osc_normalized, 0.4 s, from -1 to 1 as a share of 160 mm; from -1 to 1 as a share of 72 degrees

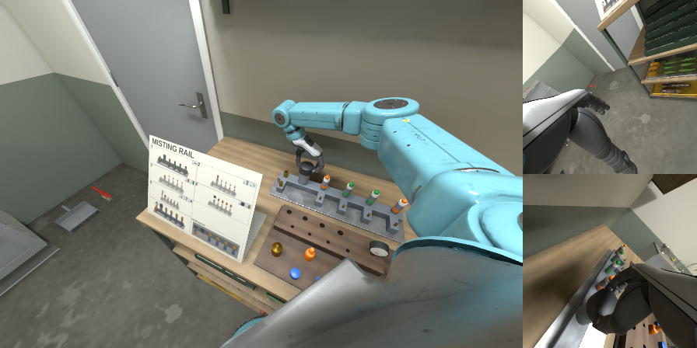R 455 -438 980, 0 0 -100, -86 -52 0, 46, tips 15 16 124, 24 76 126, 7 76 125. L 149 399 754, 0 0 -100, -100 0 0, 96, tips 15 12 123, 21 -106 124, 4 -106 125. Base. Head -30 46. Camera 115 -40 1439, 61 -35 -71, -50 -87 0

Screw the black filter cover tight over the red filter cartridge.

[-0.006, -0.001, -0.005, -0.001, 0.002, 0.009, 0.01, -0.019, -0.172, 0.038, 0.011, 0.096, 0.016, 0.001, 0.097, 0.026, 0.000, 0.000, 0.000, 0.000, 0.000, 0.000, -1.00, 0.000, 0.000, 0.000, 0.000, 0.000, 0.000, 0.000, 0.000, 0.000, 0.000, 0.000, 0.000, 0.000, 0.000]
